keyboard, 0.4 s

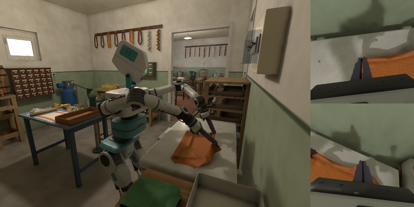R 346 441 818, 74 65 -16, -17 -5 -98, 3. L 430 480 1046, 41 89 -19, -42 0 -91, 5. Base. Camera 1388, 0 24 97, 100 1 0

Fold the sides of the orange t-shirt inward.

R> d42 f37 s20 i1 q9 j5 x3 L> d20 f19 s10 i4 j8 z2
